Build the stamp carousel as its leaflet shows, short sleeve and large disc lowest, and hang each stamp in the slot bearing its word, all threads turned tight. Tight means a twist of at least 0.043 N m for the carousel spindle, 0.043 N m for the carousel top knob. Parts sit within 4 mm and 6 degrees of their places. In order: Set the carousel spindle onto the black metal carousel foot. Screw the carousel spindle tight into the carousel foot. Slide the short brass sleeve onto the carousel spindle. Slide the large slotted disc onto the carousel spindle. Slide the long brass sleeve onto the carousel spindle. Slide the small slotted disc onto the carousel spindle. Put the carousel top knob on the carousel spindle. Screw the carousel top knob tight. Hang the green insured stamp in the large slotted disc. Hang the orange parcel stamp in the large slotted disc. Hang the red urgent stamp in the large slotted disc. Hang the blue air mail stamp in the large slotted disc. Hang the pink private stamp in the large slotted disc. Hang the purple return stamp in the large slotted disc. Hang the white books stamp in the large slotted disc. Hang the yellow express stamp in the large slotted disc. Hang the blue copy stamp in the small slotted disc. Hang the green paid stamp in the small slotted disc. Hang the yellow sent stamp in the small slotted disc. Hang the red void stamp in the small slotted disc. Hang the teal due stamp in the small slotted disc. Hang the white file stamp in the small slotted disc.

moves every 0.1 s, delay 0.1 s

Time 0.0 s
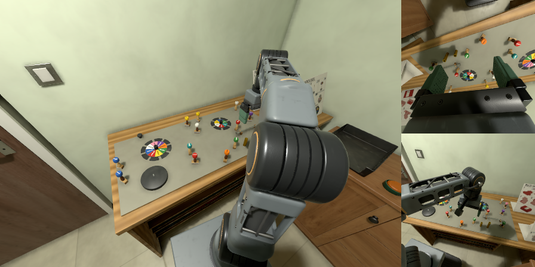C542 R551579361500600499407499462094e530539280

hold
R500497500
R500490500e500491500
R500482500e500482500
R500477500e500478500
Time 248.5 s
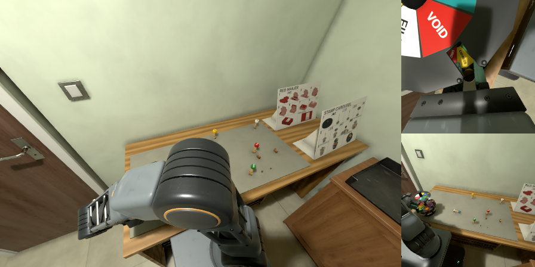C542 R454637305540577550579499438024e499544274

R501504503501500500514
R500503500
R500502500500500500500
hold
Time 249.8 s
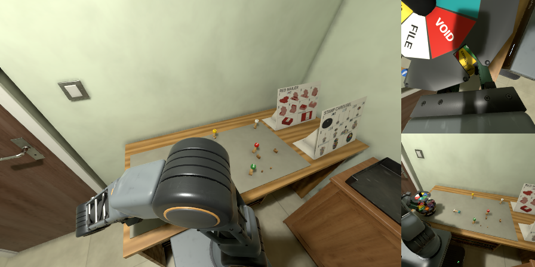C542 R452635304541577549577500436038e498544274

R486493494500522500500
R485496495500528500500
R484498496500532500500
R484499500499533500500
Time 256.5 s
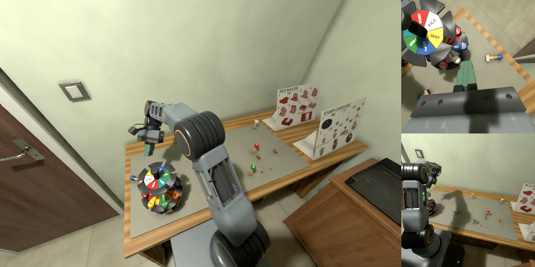C542 R443617345486576437402500522000e499555311

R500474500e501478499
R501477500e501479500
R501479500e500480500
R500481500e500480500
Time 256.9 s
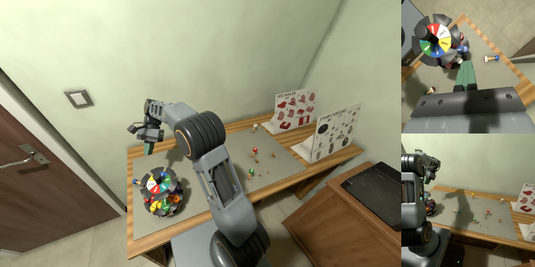C542 R443615345486576437402500522000e499555311

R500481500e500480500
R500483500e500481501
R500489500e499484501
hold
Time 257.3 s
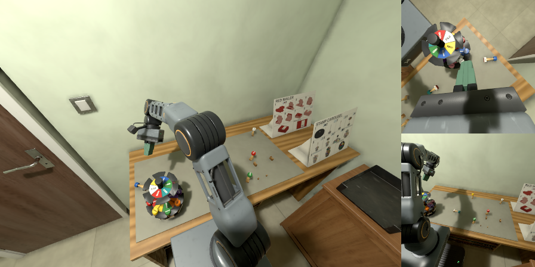C542 R443616345486576437402500522000e499555311

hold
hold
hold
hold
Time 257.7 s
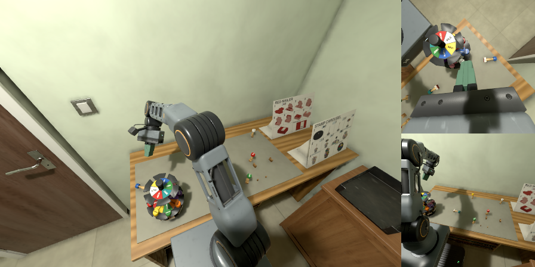C542 R443617345486576437402500522000e499555311

R496504501502505500538
R490511501505511499500
R484518500508519497500
R479524501510526495500
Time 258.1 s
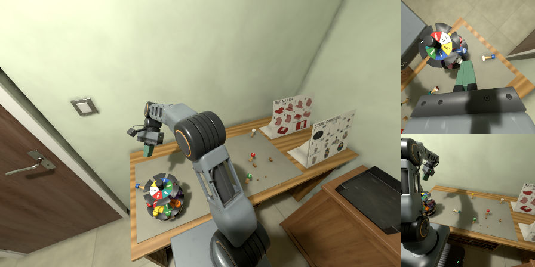C542 R441620345482579441404500530000e499554310

R476528502511530494500
R475530502511532493500
R475529501511532491500
R476529501510532489500
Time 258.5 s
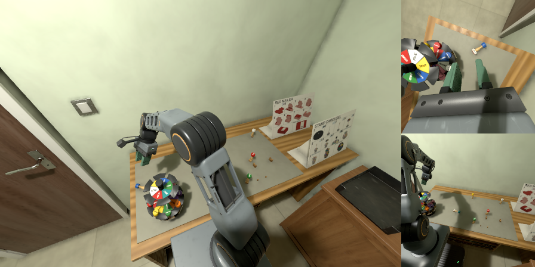C542 R431632345469589465426500567036e498552305

R477530501508532488500
R477530501506533488500
R477529501504533488500
R478529500503532487500
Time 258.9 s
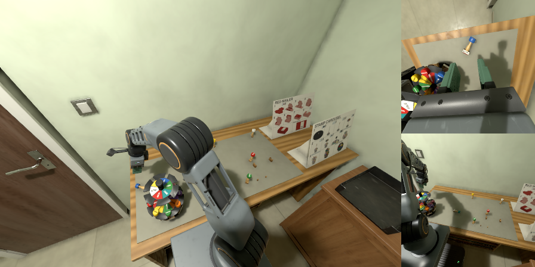C542 R421645346476597491467500594038e490555303

R479529499501531487500
R481526498500529488500
R486519499500522491500
R491512499499514494500
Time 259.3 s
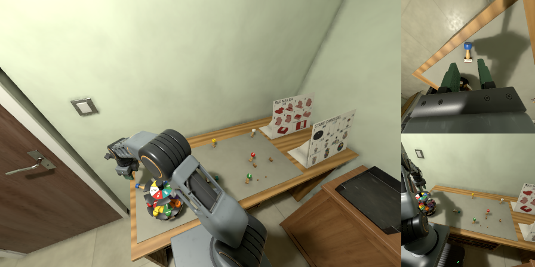C542 R411658345494600501513500599038e477567305

R496506499499507497500
hold
hold
hold
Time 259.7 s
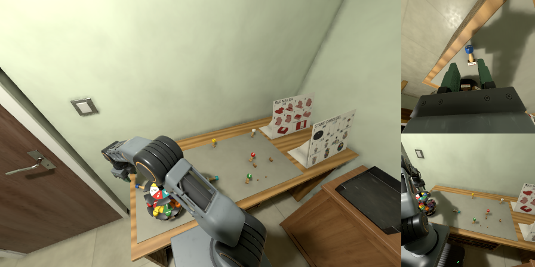C542 R409661345500600500525500597038e473572306

hold
R503509500498500495500
R507519499497501489500
R509529499496501484500
R511534499495500482500
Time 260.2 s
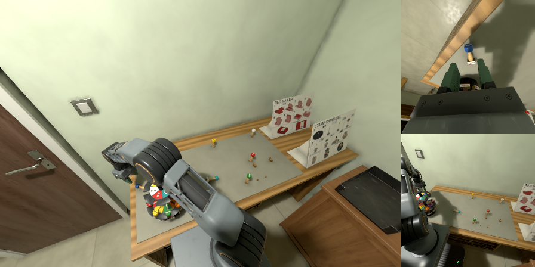C542 R410665345508600498526500597038e471576307

R509533499496500485500
R505528499497500491500
R502523499
R501521500
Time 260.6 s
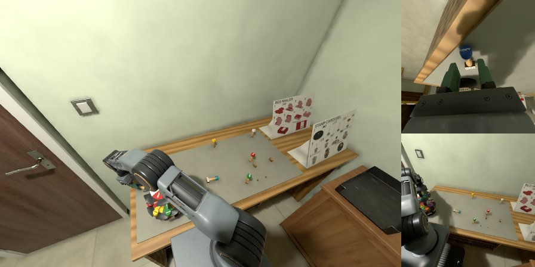C542 R414679344529595492526500597038e464591310

R500517500
R500512500500500500462
R500506500
hold
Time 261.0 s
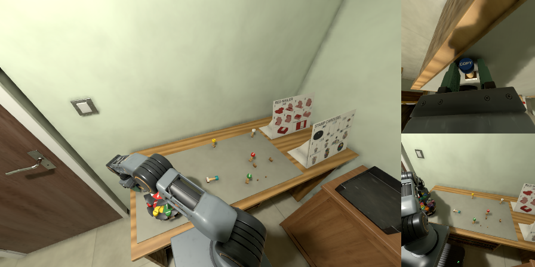C542 R414687344530595492526500597038e463597311

R500500500
R500500500
hold
hold
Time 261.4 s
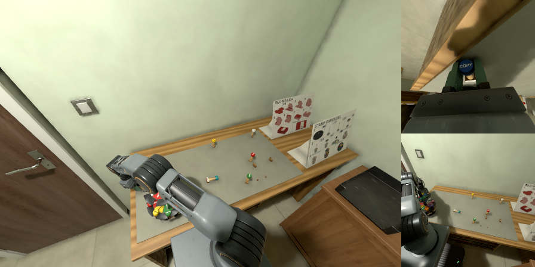C542 R414687344530595492526500597025e463597311

hold
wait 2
R500496500
R500490500501499501500
R502480501502497506500
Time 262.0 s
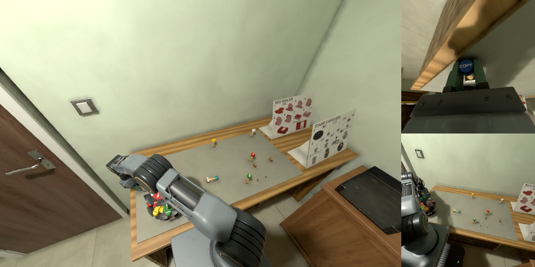C542 R414686344530595492526500597024e463597311

R503471502503494512500
R505464504504491519500
R506459505504488525500
R506455505503486529500
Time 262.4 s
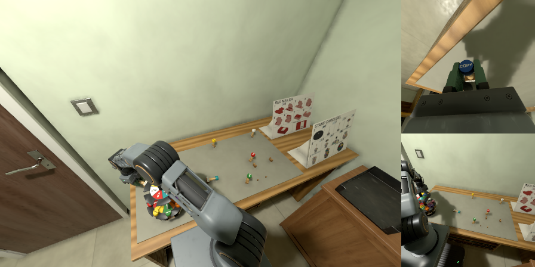C542 R416673346508600499515500599024e470579309

R505451505502486531500
R502446505501488531500
R500443505499489531500
R499451504497488530500
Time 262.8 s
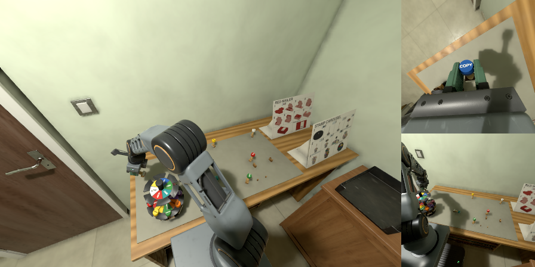C542 R417650348462592498496500600024e488557304

R498466503496488529500
R499497500495486526500
R500526498495485524500
R502546497494484523500
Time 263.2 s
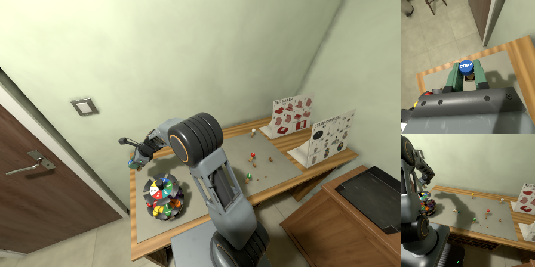C542 R417641349429569482476501597024e497553306

R504554496493484522500
R504552496493487518500
R503546496495490513500
R502536497497493508500
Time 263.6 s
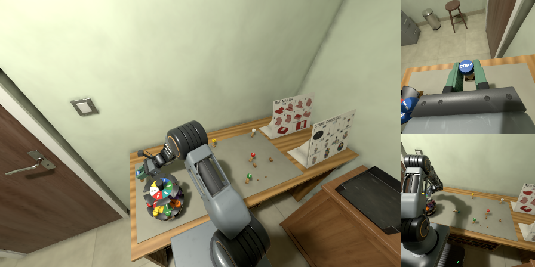C542 R418663347419542460456501590024e490572323

R502527498498497504500
R501517499
R500510500
R500505500
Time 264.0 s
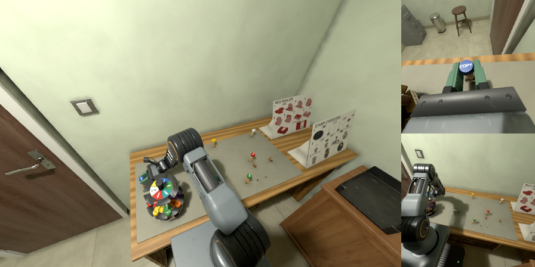C542 R419674346418537456453500588024e487584330

hold
hold
R500500500
R499502500501499499500
R499504500502499498500
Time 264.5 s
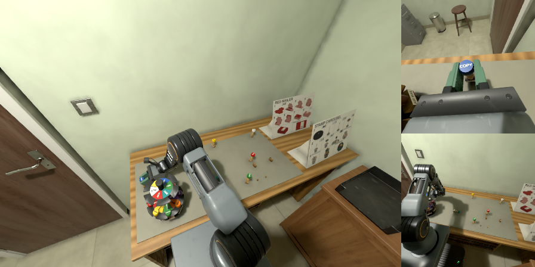C542 R419675346418537456452500588024e487585331

R499504500
R500504500
R500504500
R500500500
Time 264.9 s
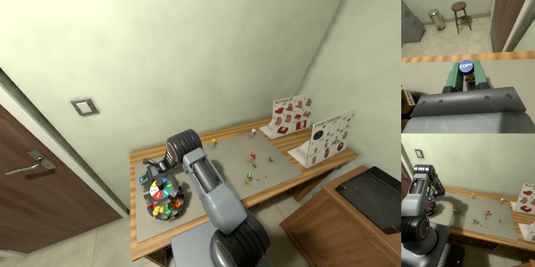C542 R418676346419539456452499588024e486586331

hold
hold
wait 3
R500500500499500500520
hold
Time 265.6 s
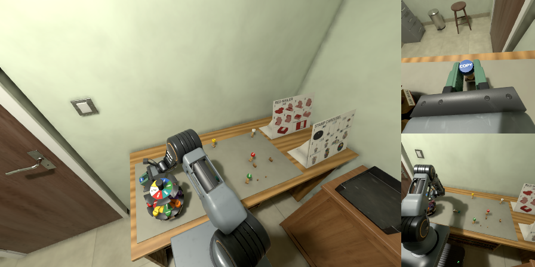C542 R418676346419539456452500588024e486585331

hold
hold
hold
hold
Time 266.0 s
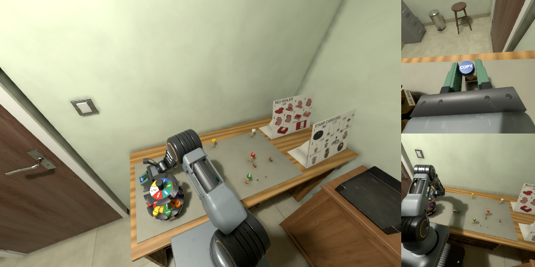C542 R418676346419539456452500588034e486586331

hold
hold
hold
hold
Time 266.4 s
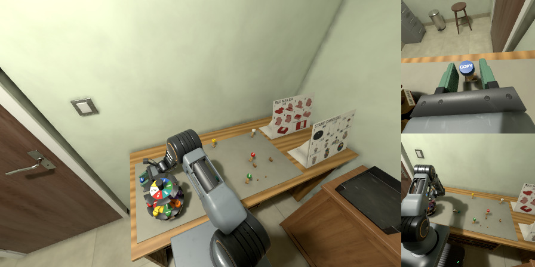C542 R418676346419539456452500588044e486586331

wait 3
R503498501
R507496503
R512494506500501499500
R515491508501500498494
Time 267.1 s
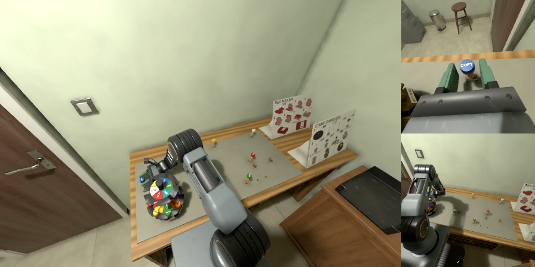C542 R420676347419539456452500588044e487585331

R511486506504500494500
R504481502507500488500
R494478496510500480500
R487478493512500476500
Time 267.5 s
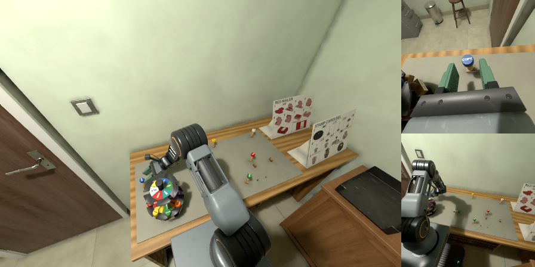C542 R424670349423549458452500588040e491576328

R488483494511500480500
R492490497508500486500
R496496499504500492500
hold
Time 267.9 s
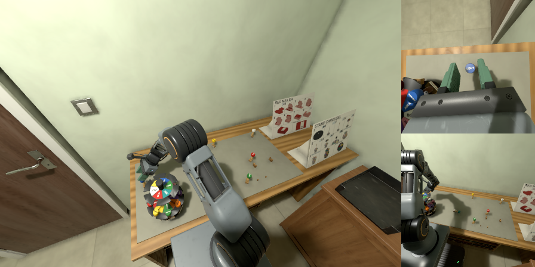C542 R420662347442575468452500588038e489566317

R500500499
hold
R499501500
R498506499500500501500
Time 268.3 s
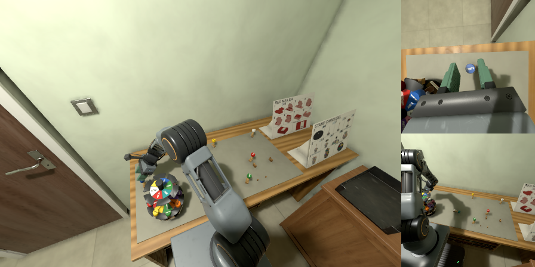C542 R419662347444577469452500588038e489565316

R496512497
R495517497
R495519498
R497516499
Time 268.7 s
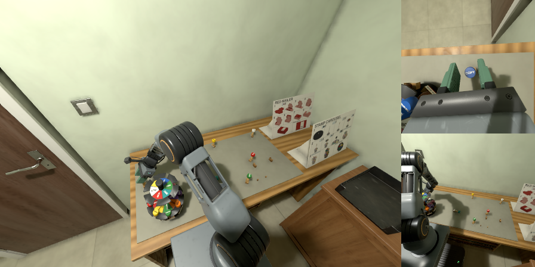C542 R417668346443576469452500588038e486568317

R499510499
R500505499
hold
hold
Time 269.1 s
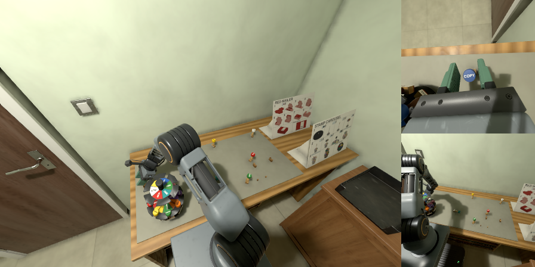C542 R417672345443576469452500588038e484571319

R500499500500500500462
hold
R500500500
hold
hold
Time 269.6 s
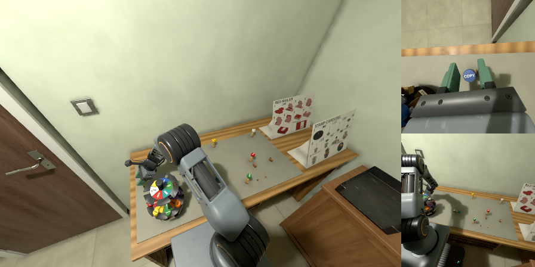C542 R417672345443576469452500588036e484571319

hold
hold
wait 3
R501496500
R502491501500499500500
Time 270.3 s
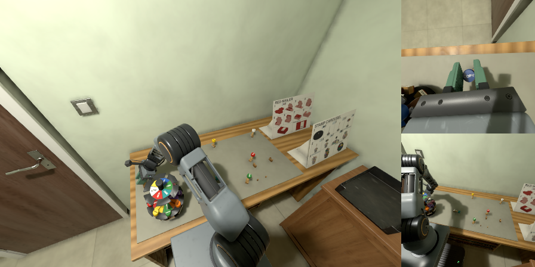C542 R417672345443576469452500588024e484571319

R506481502500495501500
R512470504500489501500
R522462505499482501500
R531458505499476500500
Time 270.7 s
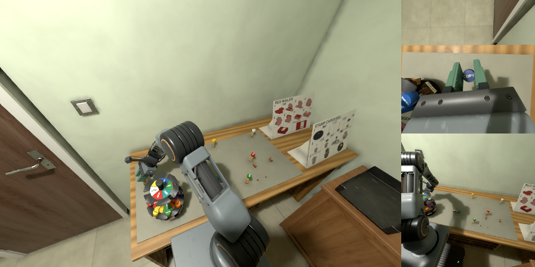C542 R420664346445576465445499584024e488567318

R538457505500473500500
R543459503500472500500
R547464497500473499500
R549469490500474499500
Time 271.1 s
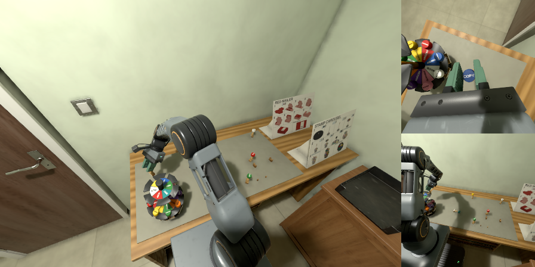C542 R435645348462575446418499557024e496561317

R548477483500477499500
R545484480501480499500
R534490482501484499500
R522494488500490499500
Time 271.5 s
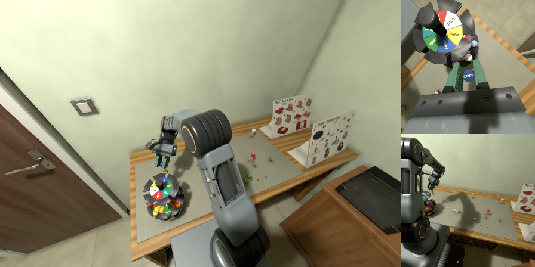C542 R456635342483576438403499526024e504553311

R511497494499495499500
hold
hold
hold
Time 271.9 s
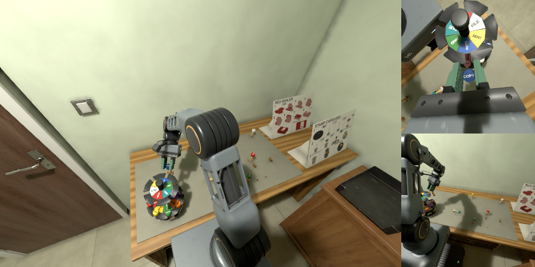C542 R462633339489576436401500516024e506551308

R499500495
R498500489501500501500
R497500484
R497500482
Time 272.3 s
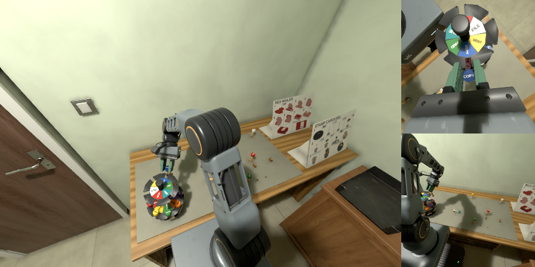C542 R462633335489577437401499516024e506550307

R497501483
R497502486
R498503491
R499504497500500500514
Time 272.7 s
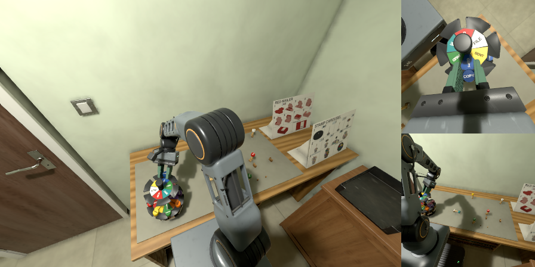C542 R460634328489577437401499516024e506548303

hold
hold
hold
hold
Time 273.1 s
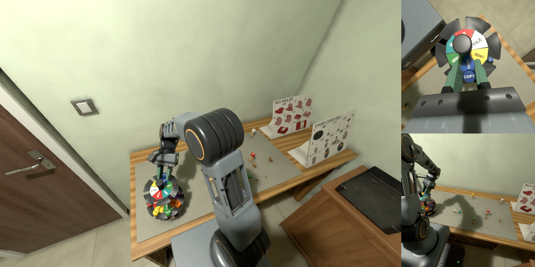C542 R460635328489577437401499516032e506548303

hold
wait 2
R501497503
R502493507500500499500
R506490512500502499500
